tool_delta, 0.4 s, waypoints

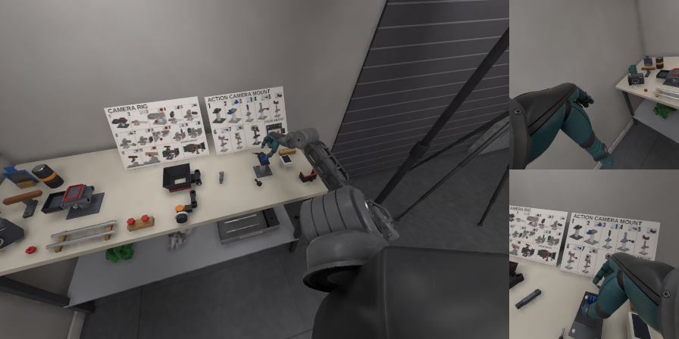R 47 581 673, -51 86 1, -25 -16 96, 30, tips 15 16 124, 15 77 125, 7 44 74, -10 40 66. L -476 295 -128, -12 98 16, 98 14 -12, 96, tips 15 12 123, 21 -106 124, 4 -106 125, -13 -107 122. Base. Head -86 46. Camera 1570, 0 72 69, 100 0 0

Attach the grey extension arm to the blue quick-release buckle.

R505502491500501499499t500500500i500500500m500500500r500500499 L500500500 B500500500 E501500
